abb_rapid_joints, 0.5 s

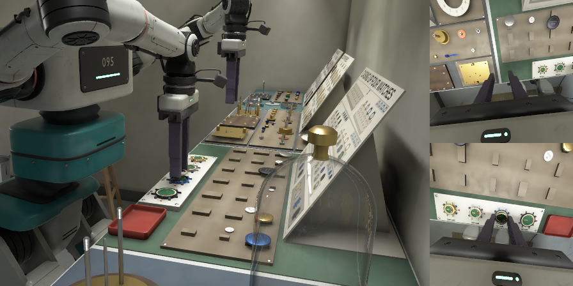R joints 115 23 -104 115 -71 78 -97, 351 -53 37, 0 0 -100, 8 -100 0, 35. L joints 124 63 -98 114 113 -104 58, 370 291 143, 0 0 -100, 9 -100 0, 40. Torso joints 269. Base. Camera 675 -837 332, -29 92 -27, 95 31 4
T_ROB_R: MoveAbsJ [114.7,23.2,-103.6,115.3,-70.8,77.8,-97.3], vmax, fine, tool0;
T_ROB_R: g_MoveTo 35.0;
T_ROB_L: MoveAbsJ [124.1,63.4,-98.1,114.3,113.4,-104.2,57.6], vmax, fine, tool0;
T_ROB_L: g_MoveTo 40.2;
Set_torso [268.9];
Set_base [0.0,0.0,0.0];

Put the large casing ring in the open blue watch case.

T_ROB_R: MoveAbsJ [113.8,23.1,-104.2,115.3,-71.8,77.2,-97.3], vmax, fine, tool0;
T_ROB_R: g_MoveTo 24.0;
Set_base [0.1,-0.1,0.0];
